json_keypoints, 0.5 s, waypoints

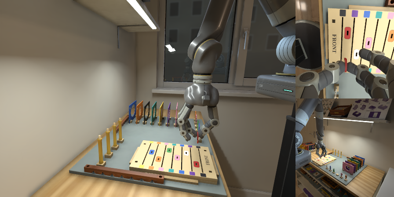R 453 77 122, 0 -1 -100, 97 -24 0, 0, tips 0 -10 175, 30 37 178, 0 12 176, -30 37 178. Base. Camera 652 612 361, -3 -98 -21, -100 3 1
{"arm": {"points": [453.3, 77.2, 242.1, 443.3, 78.9, 122.1, 462.7, 74.1, 122.1], "thumb": [0.0, -9.9, 174.8], "index": [30.3, 36.6, 178.4], "middle": [0.0, 11.6, 175.7], "ring": [-30.3, 36.5, 178.4]}, "base": [0.0, 0.0, 0.000]}

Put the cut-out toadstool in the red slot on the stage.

{"arm": {"points": [470.6, 132.6, 225.4, 461.0, 134.9, 105.4, 480.4, 130.1, 105.4], "thumb": [0.0, 2.7, 168.7], "index": [30.3, 36.7, 178.4], "middle": [0.0, -2.0, 170.1], "ring": [-30.3, 36.7, 178.4]}}
